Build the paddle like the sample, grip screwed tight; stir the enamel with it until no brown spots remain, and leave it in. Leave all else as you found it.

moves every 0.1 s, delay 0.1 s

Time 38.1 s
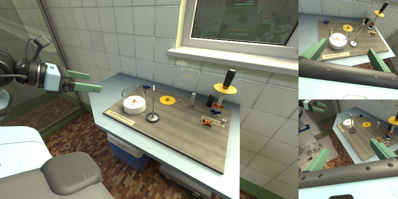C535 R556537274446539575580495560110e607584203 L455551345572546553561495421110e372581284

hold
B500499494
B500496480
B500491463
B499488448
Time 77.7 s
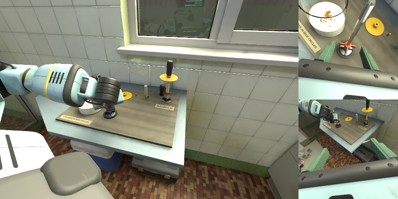C535 R556537274446539575580495560110e607584203 L455587362471571564591500542062e395535324

L512487490498505499497
L517487496496508499500
L525484500494512498497
L531483508493514498500
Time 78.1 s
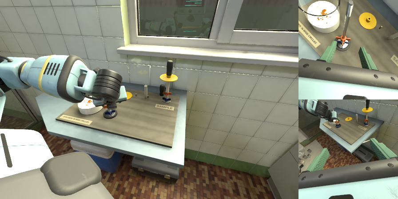C535 R556537274446539575580495560110e607584203 L461582360478574563594500533056e396532324

L534485516493515498497
L535489525492516498500
L534492532492517499497
L532495537492517499500e519492508
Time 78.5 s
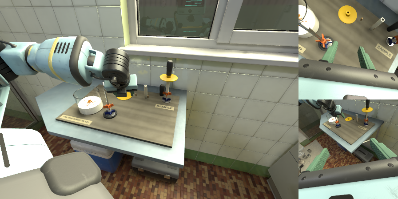C535 R556537274446539575580495560110e607584203 L477576370496582556600501507050e404523327

L529498540493516499497
L527501543493516500500
L525502544493517500497
L522503543493516501500
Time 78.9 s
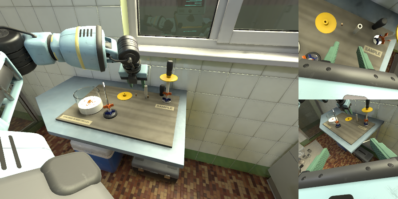C535 R556537274446539575580495560110e607584203 L489576388508589546598500482044e415520331

L518505540494514501497
L514504530496511501500
L508503520497507501497
L503502510
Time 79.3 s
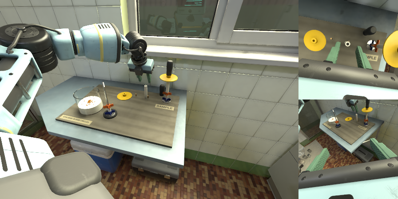C535 R556537274446539575580495560110e607584203 L495577401513592538594500467038e425520334

L500502503500501500500
hold
hold
L500508501
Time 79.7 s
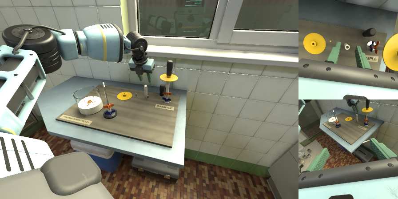C535 R556537274446539575580495560110e607584203 L496578402514592537594500465038e428521335

L501516502e501509503
L501525502
L500529501
L500527500
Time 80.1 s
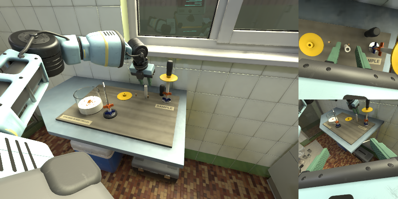C535 R556537274446539575580495560110e607584203 L496586403513592537594500466038e428524336

L500519500
L500510500
hold
hold
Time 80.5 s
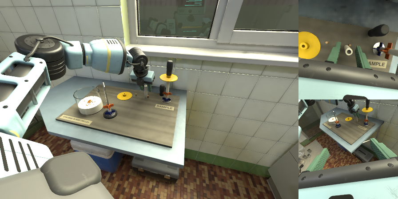C535 R556537274446539575580495560110e607584203 L496593403514592537594500465038e429526336

L499500500500500500475
hold
hold
hold
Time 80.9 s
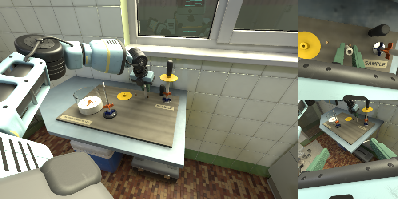C535 R556537274446539575580495560110e607584203 L496593403514592537594500465015e428527336

L500498500
L500492500
L499484499500501500500
L494472494500503500500
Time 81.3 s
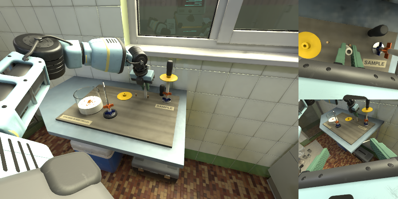C535 R556537274446539575580495560110e607584203 L496590403514592537594500465015e428526336

L488461489500504500500e480490493
L483455485500505500500e474492491
L480454483500505500500
L478455481500505500500
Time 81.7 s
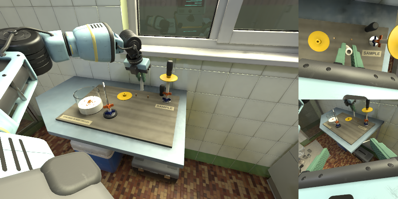C535 R556537274446539575580495560110e607584203 L489571397516592536591500459015e417521332

L476455479499505500500
L473458478499504500500
L471461476500504501500
L468465474500504501500
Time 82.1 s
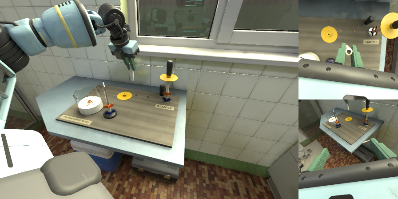C535 R556537274446539575580495560110e607584203 L478552387519592535588500453015e405519326

L465469472500504500500
L462478470499504500500
L460486468499504501500
L462497469500505501500
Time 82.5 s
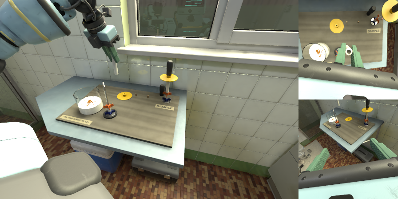C535 R556537274446539575580495560110e607584203 L462542374521592533585500447015e392526320

L466506472500505500500
L475511479499503500500
L484510487499502501500
L493505494
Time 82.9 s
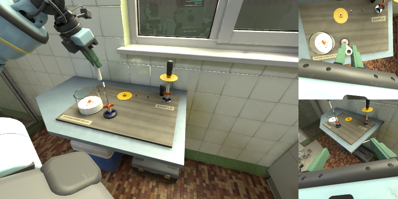C535 R556537274446539575580495560110e607584203 L451544365523592533582500443015e385538316

hold
hold
hold
hold
L501501502
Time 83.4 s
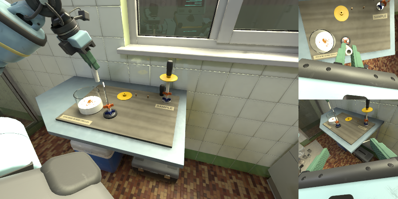C535 R556537274446539575580495560110e607584203 L450545364522592532582500443015e384540316

L502501503501500499500
L503501504
L503501504501500499500
L504501505502500499500
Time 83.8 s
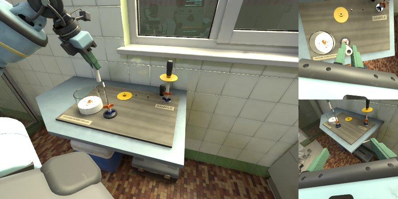C535 R556537274446539575580495560110e607584203 L451545366523592533582500443015e384540316

L504501505502500499500
L503502504501500499500
L502503503501500499500
L501504502
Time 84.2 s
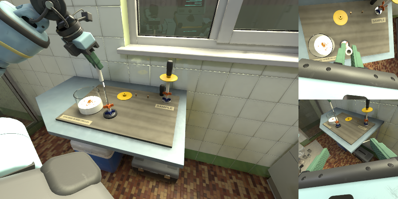C535 R556537274446539575580495560110e607584203 L453546368525590535582500442015e385540316

L501505501
L501505500
L500505500
L500505499
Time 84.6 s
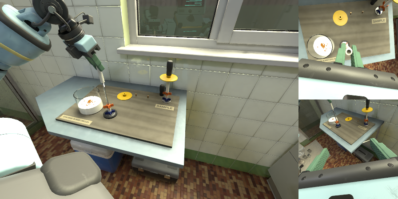C535 R556537274446539575580495560110e607584203 L453548368525590535582500442015e384541316

L499505499
L499505499
L499505499
L500505500
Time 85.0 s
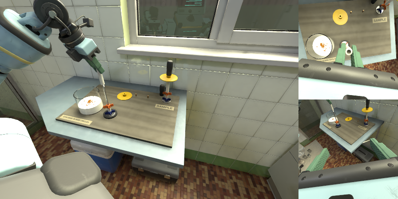C535 R556537274446539575580495560110e607584203 L453550368525590535582500442015e384543315

L500505500
L500505499
L500506499
L500506500
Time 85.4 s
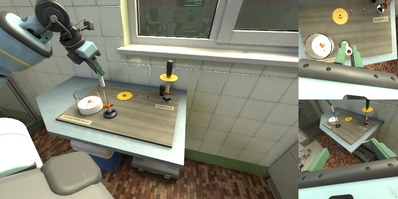C535 R556537274446539575580495560110e607584203 L453553367525590535582500442015e383544315

L499505501
hold
hold
hold
L502506501498500501500
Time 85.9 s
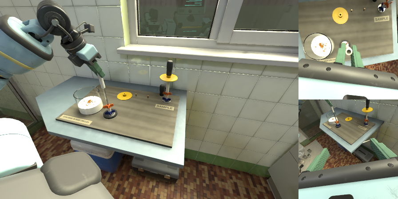C535 R556537274446539575580495560110e607584203 L453554368525590535582500442015e383546315

L503514502497500502500
L502525502497500502500
L501533501
L500538500e495516494
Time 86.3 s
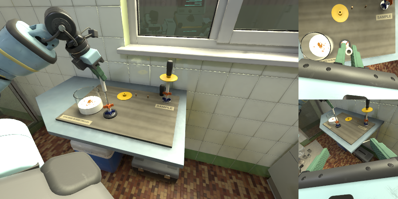C535 R556537274446539575580495560110e607584203 L453562368523592532582500442015e382548314

L500537500e494516492
L500529499e495512493
L500518499
L500509500
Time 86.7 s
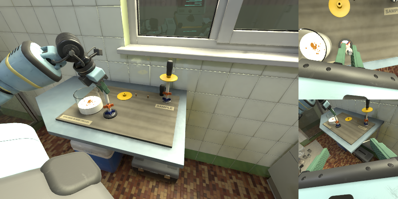C535 R556537274446539575580495560110e607584203 L453576368523592532582500442015e380554311

hold
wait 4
L501500500
hold
hold
